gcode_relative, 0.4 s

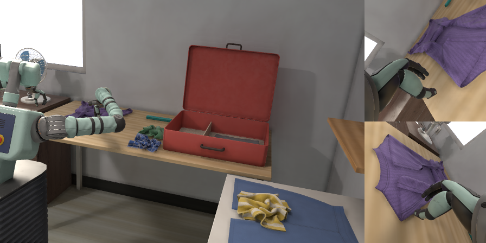R 652 -167 89, 0 0 -100, 76 65 0, 34, tips 12 16 105, 18 63 105, 4 63 105. L 642 224 123, 0 0 -100, -97 25 0, 35, tips 12 -16 104, 18 -63 105, 3 -63 105. Base. Camera -1122 -1122 748, 93 22 -31, 26 -96 8

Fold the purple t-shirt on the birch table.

T1 G91 G1 X4.7 Y23.9 Z-20.3 A0.0 B0.2 C15.0 S31.9
T1 M100 (thumb) -0.1 1.2 0.0
T2 G91 G1 X0.0 Y0.0 Z0.0 A0.0 B0.0 C0.0 S35.3
